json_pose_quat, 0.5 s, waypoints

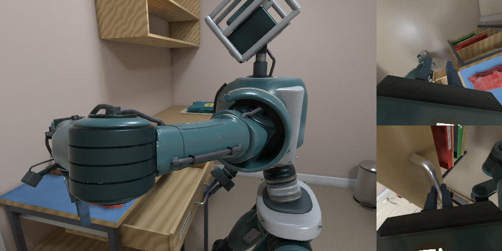R 227 -214 714, 63 47 -62, -70 -1 -72, 12. L 412 327 954, 0 -1 -100, 77 -64 0, 34. Base. Camera 32 704 1303, 28 -92 -27, -96 -29 -2
{"right": {"position": [0.227, -0.214, 0.714], "rotation": [0.424, -0.701, 0.564, -0.109], "gripper": 0.012}, "left": {"position": [0.412, 0.327, 0.954], "rotation": [0.003, 0.904, 0.427, -0.002], "gripper": 0.034}, "base": [0.000, 0.000, 0.000]}

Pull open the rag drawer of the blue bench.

{"right": {"position": [0.208, -0.213, 0.714], "rotation": [0.420, -0.705, 0.562, -0.105], "gripper": 0.000}, "left": {"position": [0.411, 0.327, 0.954], "rotation": [0.004, 0.904, 0.427, -0.001]}}
